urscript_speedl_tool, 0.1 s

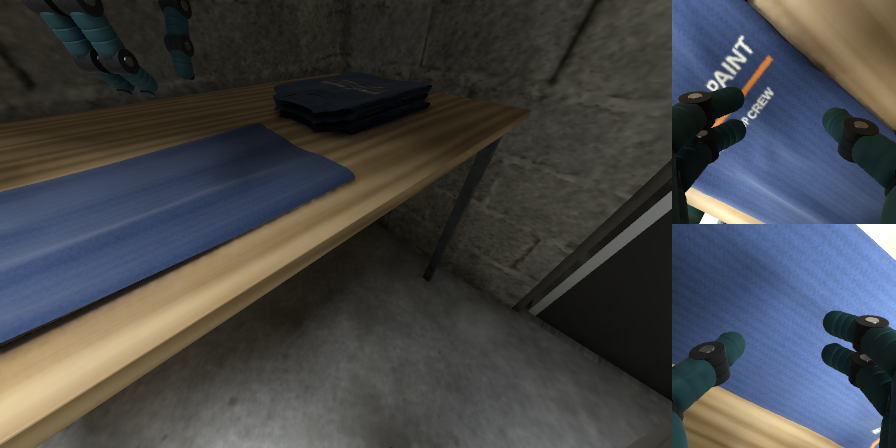R -169 32 257, 0 100 0, -16 0 -99, 49, tips 0 -34 145, 12 32 147, -12 32 146. L -491 32 170, 0 100 -1, 17 1 99, 49, tips 0 34 145, 12 -33 147, -12 -33 147. Base. Head -46 42. Camera 178, 0 67 74, 100 0 0

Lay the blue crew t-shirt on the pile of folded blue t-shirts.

speedl(in_tool([-0.007, 0.144, 0.009, 0.03, 0.00, 0.52]), a=5) # right
rq_move(156) # right
set_thumb([0.000, 0.000, 0.000]) # right
set_index([0.000, 0.000, 0.000]) # right
set_middle([0.000, 0.000, 0.000]) # right
speedl(in_tool([-0.075, 0.084, 0.009, 0.01, 0.00, 0.62]), a=5) # left
rq_move(156) # left
set_thumb([0.000, 0.000, 0.000]) # left
set_index([0.000, 0.000, 0.000]) # left
set_middle([0.000, 0.000, 0.000]) # left
set_base([0.000, 0.000, 0.00])
set_head([0.00, 0.00])
